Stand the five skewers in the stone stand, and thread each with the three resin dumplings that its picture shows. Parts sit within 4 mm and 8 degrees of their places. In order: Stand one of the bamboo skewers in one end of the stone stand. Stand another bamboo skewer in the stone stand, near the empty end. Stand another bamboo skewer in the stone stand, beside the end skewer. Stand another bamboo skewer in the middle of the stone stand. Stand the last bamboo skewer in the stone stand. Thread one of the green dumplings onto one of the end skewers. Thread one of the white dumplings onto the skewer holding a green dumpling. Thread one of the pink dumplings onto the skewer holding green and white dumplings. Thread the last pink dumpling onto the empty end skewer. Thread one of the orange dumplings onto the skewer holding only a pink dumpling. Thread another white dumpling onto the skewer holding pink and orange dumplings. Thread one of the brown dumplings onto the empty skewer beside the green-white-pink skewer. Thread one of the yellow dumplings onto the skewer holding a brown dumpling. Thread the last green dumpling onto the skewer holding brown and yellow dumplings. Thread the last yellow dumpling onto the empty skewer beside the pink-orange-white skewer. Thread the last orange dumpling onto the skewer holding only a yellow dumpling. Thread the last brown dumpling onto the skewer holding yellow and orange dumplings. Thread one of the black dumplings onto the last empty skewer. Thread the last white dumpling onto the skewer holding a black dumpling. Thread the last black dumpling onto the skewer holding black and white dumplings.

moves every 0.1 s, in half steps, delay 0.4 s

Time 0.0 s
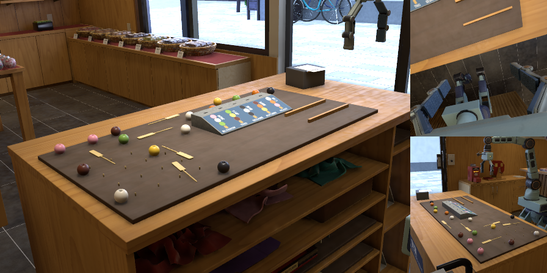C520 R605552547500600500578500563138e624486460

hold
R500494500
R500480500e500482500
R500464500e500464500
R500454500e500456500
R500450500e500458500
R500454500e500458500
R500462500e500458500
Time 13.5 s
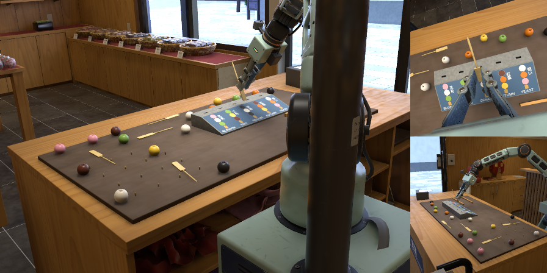C520 R530584593457577548575500566014e559501475

R532522548523500519500
R516524524514500514500
R503514508
hold
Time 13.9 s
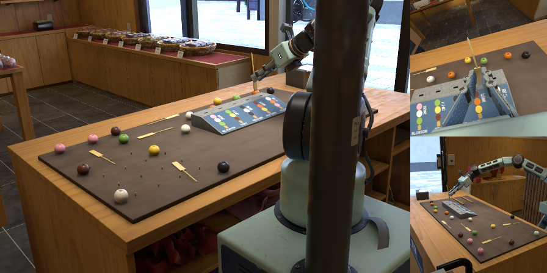C520 R546585614443552564575500566014e578526484

R497502500500500500500
hold
hold
hold
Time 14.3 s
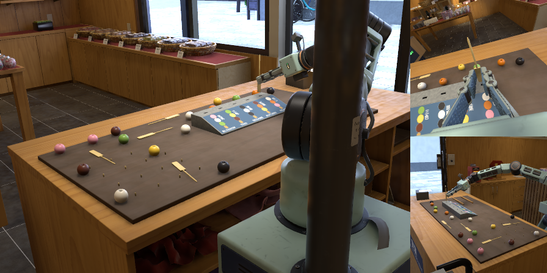C520 R548588617440544567575500566014e581535485

hold
R497500500
hold
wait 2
R500502500
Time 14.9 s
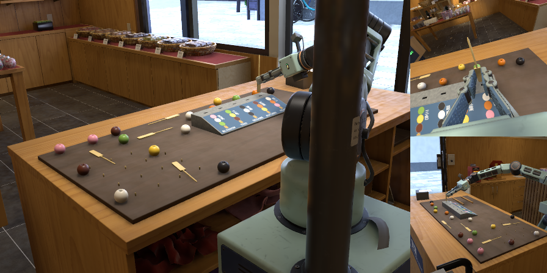C520 R548588617440544567575500566014e581535485

R504504499501500499500
R507508498503502497500
R508508497504502496500
R506508497
R501508499
R500508500
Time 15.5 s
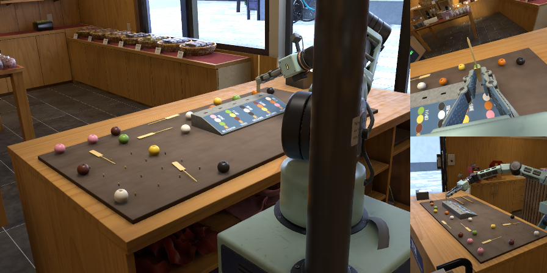C520 R548588617441544567575499566014e582535485

R500508500
R500510500
R500512500
R500512500
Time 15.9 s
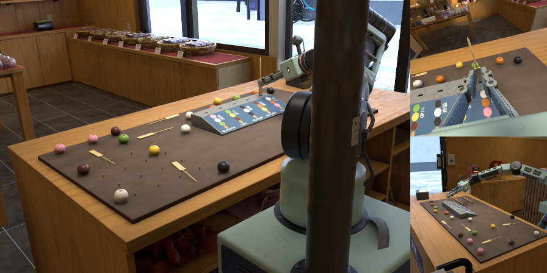C520 R549590616442544569575497566014e583535484

R500510500
R500510500
R500512500
R500512500
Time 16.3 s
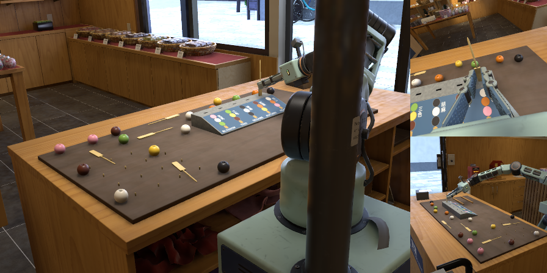C520 R549593616442544569575497566014e583536484

R500510500
R500506500
R500506500
R500506500
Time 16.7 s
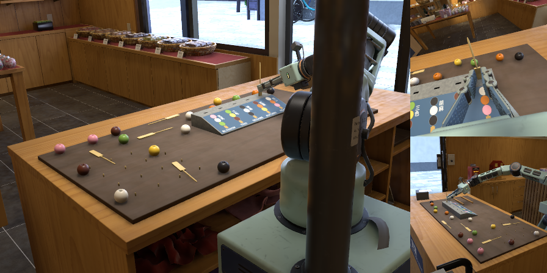C520 R549595616442544569575497566014e584537485

R500506500
R500510500
R500502500500500500500
hold
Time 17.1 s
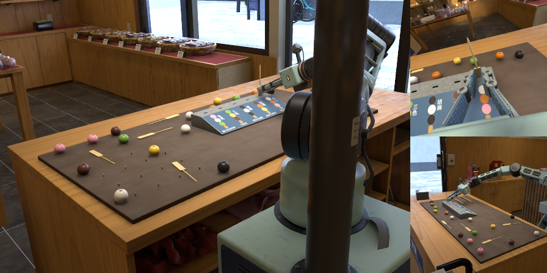C520 R549596616442544569575497566014e584538485

hold
hold
hold
hold
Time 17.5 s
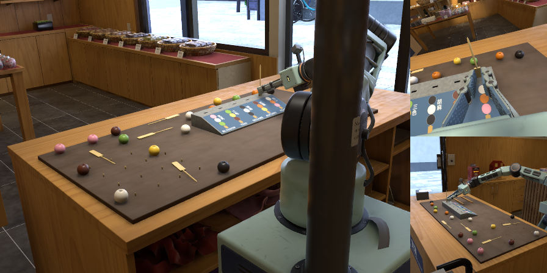C520 R549597616442543569576497565014e584539485

R501500504500490500500
R503498506500480500500
R500500503500486500500
R500500500500496500500
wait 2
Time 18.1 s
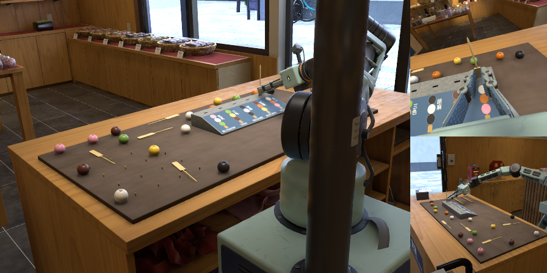C520 R549597616440543567574497568014e583540486

R499500501500500500521
hold
hold
hold
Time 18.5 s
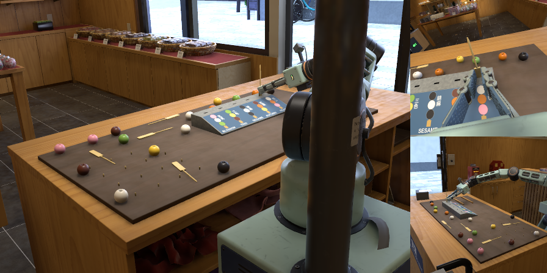C520 R549597617436543563569497572014e580546488

R503498497
R508486489500500497500
R517472477503498494500
R518456464504490484500
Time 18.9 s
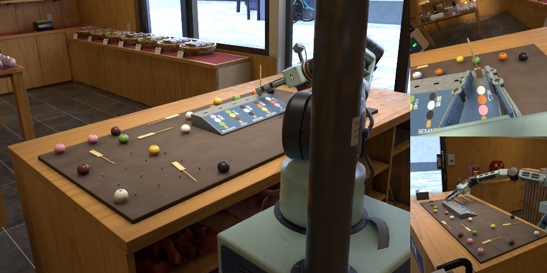C520 R549597617436543563569497572035e580546488

R511454455504484473500
R491460455509478462500
R474474461511474455500
R460490470509472453500
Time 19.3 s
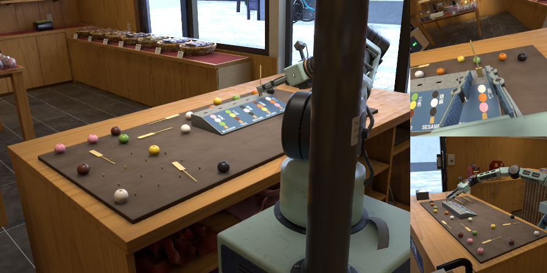C520 R551593614436544563569495572035e583540486

R452498475509472453500
R443504478511474455500
R436506480509474453500
R433508480509474453500
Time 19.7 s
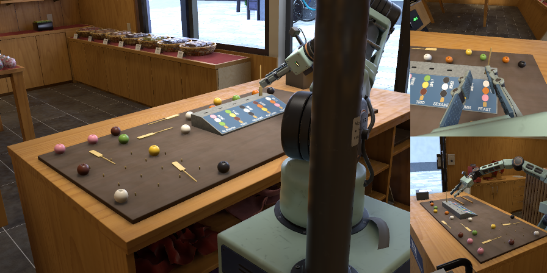C520 R550585605441557557553474581035e582524480

R426508481511472452500
R418508479512474453500
R412508479512474453500
R405508477511474452500
